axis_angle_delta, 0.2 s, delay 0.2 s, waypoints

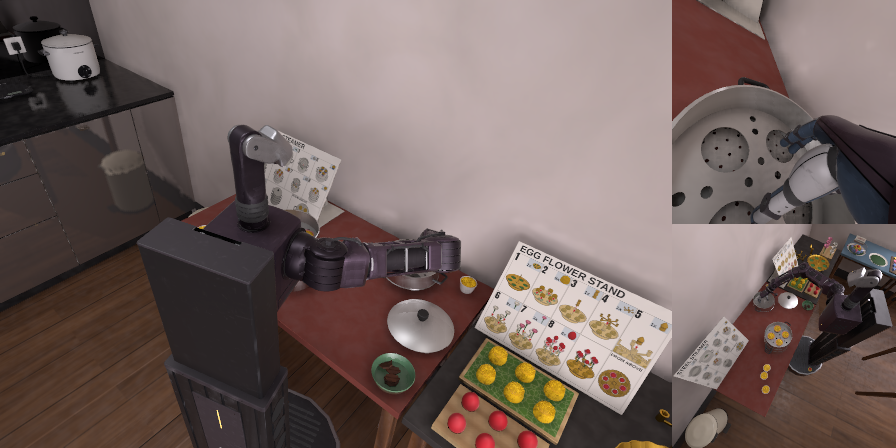R 581 -281 49, 1 0 -100, 89 46 0, 69, tips 13 0 106, 20 81 106, 5 82 106, -8 34 54, -18 33 49. Base. Camera -544 -417 1044, 74 28 -61, 39 -92 4

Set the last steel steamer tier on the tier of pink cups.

position: 0.0 0.0 -3.0; rotation: -0.17 -0.22 0.96 0.6; gripper: 7.7; thumb: 0.0 -0.5 -0.1; index: 0.0 0.3 -0.1; middle: 0.0 0.2 0.0; ring: 0.0 0.0 0.1; little: 0.0 0.0 0.1
base: 0.0 -0.1 0.0
